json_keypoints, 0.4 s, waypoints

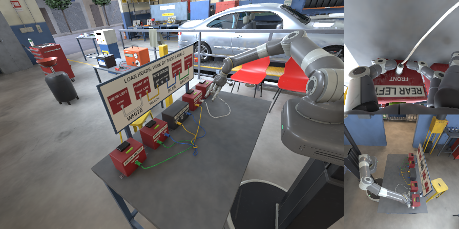R 603 -482 38, 37 6 -93, -3 100 6, 23, tips 0 -24 158, 30 123 159, 0 22 160, -30 124 157. Base. Camera 287 685 679, 44 -69 -58, -87 -49 -8
{"arm": {"points": [558.8, -489.6, 149.5, 603.6, -503.7, 37.0, 602.4, -460.7, 39.4], "thumb": [0.0, -24.1, 157.6], "index": [30.3, 122.6, 158.6], "middle": [0.0, 22.3, 159.8], "ring": [-30.3, 124.2, 157.5]}, "base": [0.0, 0.0, 0.000]}

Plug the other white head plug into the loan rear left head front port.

{"arm": {"points": [558.4, -489.8, 149.7, 603.6, -503.9, 37.4, 602.6, -461.8, 39.7], "thumb": [0.0, -24.6, 157.9], "index": [30.3, 124.3, 157.2], "ring": [-30.3, 126.0, 156.3]}, "base": [0.3, 0.0, 0.001]}
